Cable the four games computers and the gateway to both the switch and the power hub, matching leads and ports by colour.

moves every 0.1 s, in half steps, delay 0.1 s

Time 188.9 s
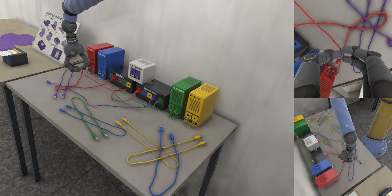C530 R413647575512599512401513495000t500488658i515504659m485507660e466516489

R486524546508536502500
R498522533506522502500
R504516520504510501500
R505510510
hold
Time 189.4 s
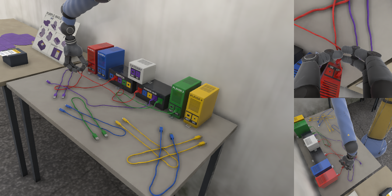C530 R410653586513598514404509525000t500489658i515504659m485507660e457522495

R500498500
hold
hold
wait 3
R505498506
R514498515503500499500
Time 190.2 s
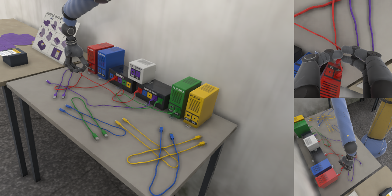C530 R411654587513598514404509525000t500489658i515504659m485507660e457523495

R525498529
R534498538503498497500
R532498537
R528498532
R518496522503500499500
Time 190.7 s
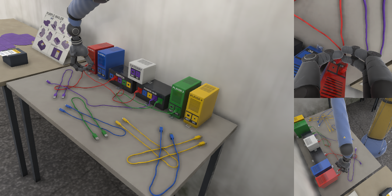C530 R418655595514598516404510524000t500489658i515504659m485507660e455523496

R512496514
R506498508503500499500
R505500506503500499500
R505500506508500494500
R505498506511500491500
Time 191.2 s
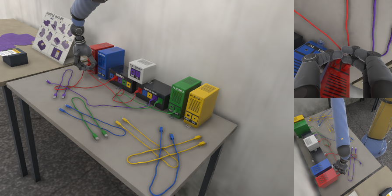C530 R421655599515597517404510524000t500489658i515505659m485507660e454523497

R505498504511500491500
R505496504509502492500
hold
hold
hold
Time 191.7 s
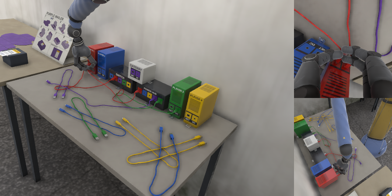C530 R422655600521595524404514525000t500489658i515505660m485507661e456523496

R503496503503500497500e494498506
R506496506506500495500
R510496509506502495500
R515496513m500496498
R515496517t500503498i500497499
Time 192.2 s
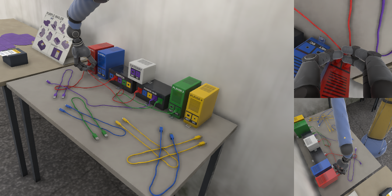C530 R422655600522594527404516525000t500489658i515505660m485508661e456523496

R517496520
R517496520t500504497m500493497
R517498520i500496498
Rt500505497
R515498517m500492497
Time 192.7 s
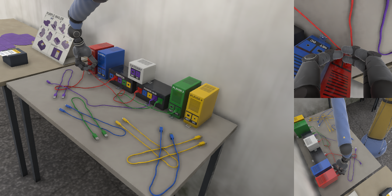C530 R423655601522594528404515524000t500489658i515505660m485509661e456523496

Rt500506496i500495497m500491496
hold
hold
R506498508t500505497i500496498m500492497
R499498502t500498498i500505499m500500498
